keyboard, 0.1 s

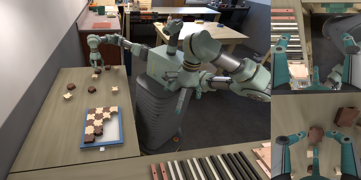R -316 647 1064, 0 100 0, 92 0 -40, 63, tips 0 -39 147, 34 19 147, -34 20 147. L 207 412 442, 0 100 0, -62 0 79, 142, tips 0 82 147, 71 -41 147, -71 -41 147. Base. Camera 703, 2 64 76, 100 -3 0

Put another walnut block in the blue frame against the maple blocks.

R> f3
